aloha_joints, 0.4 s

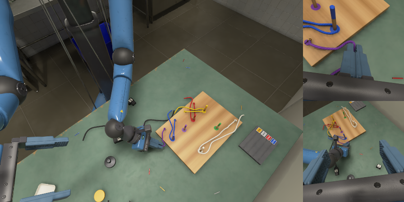R joints 7 57 71 61 -112 122, 691 -104 416, 8 81 -58, 100 -10 0, 94. L joints -25 28 59 -50 -83 -92, 640 140 41, 40 65 -64, 85 -53 0, 4. Torso joints 728. Base. Camera 811 56 762, -48 17 -86, 38 92 -3
[-0.440, 0.490, 1.027, -0.876, -1.448, -1.605, 0.04, 0.115, 1.001, 1.242, 1.071, -1.952, 2.137, 1.00, 0.728, 0.000, 0.000, 0.000]

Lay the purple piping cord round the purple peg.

[-0.377, 0.554, 0.922, -0.876, -1.402, -1.593, 0.00, 0.115, 1.001, 1.242, 1.071, -1.952, 2.137, 1.00, 0.728, 0.000, 0.000, 0.000]
